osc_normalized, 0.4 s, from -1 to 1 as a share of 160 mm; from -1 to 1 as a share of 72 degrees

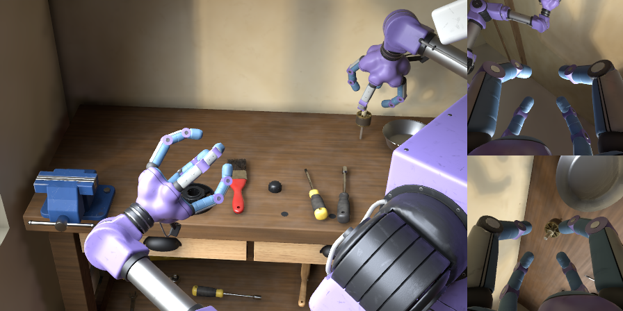R 595 -629 159, 34 -22 -91, -15 95 -29, 70, tips 0 -45 179, 45 0 179, 0 45 178, -45 0 179. L 571 30 307, -8 -94 34, 70 -30 -65, 72, tips 0 45 179, 45 0 179, 0 -46 179, -45 0 178. Camera -190 772 1066, 56 -59 -58, -73 -69 0

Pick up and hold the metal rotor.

[0.032, 0.001, -0.088, 0.000, 0.000, 0.000, 0.30, 0.000, 0.018, -0.006, -0.025, 0.000, -0.006, 0.000, -0.024, -0.006, 0.025, 0.000, -0.006, 0.000, 0.001, 0.000, 0.000, 0.000, 0.000, 0.26, 0.000, 0.000, 0.000, 0.000, 0.000, 0.000, 0.000, 0.000, 0.000, 0.000, 0.000, 0.000]
